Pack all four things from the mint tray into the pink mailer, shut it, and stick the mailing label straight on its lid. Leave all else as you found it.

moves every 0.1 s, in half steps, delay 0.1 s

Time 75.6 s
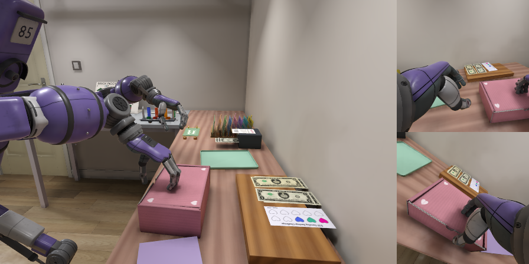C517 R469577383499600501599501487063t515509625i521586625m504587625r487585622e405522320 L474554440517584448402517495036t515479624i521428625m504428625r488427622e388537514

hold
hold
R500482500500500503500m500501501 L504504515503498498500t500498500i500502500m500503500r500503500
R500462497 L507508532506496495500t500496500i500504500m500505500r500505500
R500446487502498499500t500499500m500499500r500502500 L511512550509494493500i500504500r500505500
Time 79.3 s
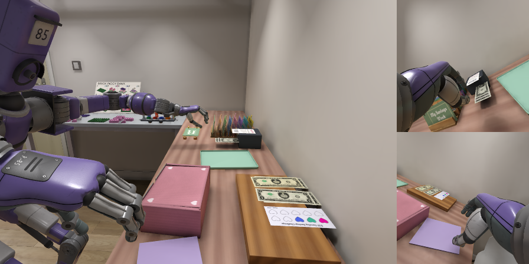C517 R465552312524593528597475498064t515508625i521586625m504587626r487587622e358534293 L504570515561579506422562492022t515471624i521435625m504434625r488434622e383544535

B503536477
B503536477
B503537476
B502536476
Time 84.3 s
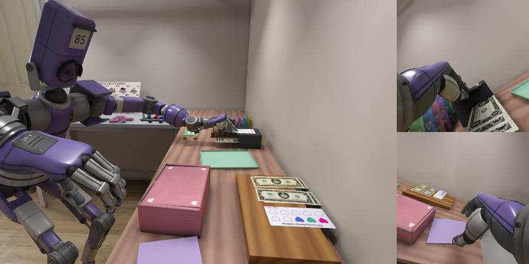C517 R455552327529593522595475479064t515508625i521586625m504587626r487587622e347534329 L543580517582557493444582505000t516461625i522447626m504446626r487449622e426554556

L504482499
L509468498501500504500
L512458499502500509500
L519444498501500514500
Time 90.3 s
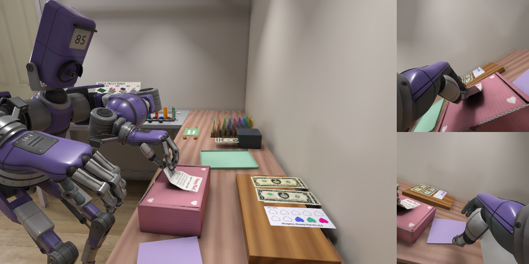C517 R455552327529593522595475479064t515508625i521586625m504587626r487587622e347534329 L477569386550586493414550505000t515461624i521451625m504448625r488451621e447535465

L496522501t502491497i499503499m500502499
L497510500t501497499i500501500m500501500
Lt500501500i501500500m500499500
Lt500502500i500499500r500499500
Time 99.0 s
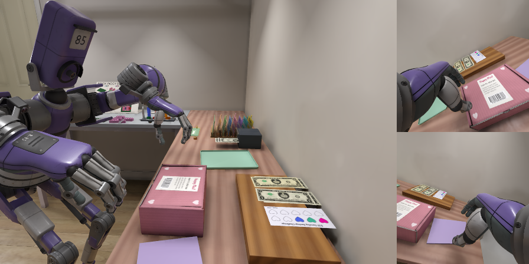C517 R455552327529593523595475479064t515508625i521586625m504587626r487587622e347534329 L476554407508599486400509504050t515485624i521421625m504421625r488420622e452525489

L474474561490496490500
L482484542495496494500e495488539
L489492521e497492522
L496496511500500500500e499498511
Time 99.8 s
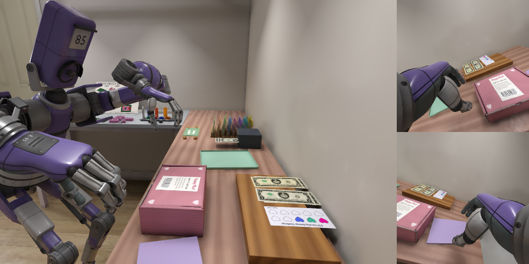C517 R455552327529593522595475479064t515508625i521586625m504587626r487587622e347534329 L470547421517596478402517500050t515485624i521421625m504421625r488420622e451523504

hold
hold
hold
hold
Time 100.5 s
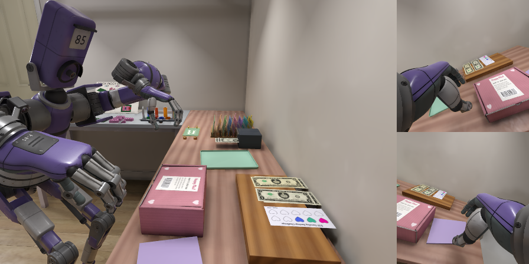C517 R455552327529593522595475479064t515508625i521586625m504587626r487587622e347534329 L470547421517596478402517500050t515485624i521421625m504421625r488420622e451523504

hold
hold
hold
hold
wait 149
done
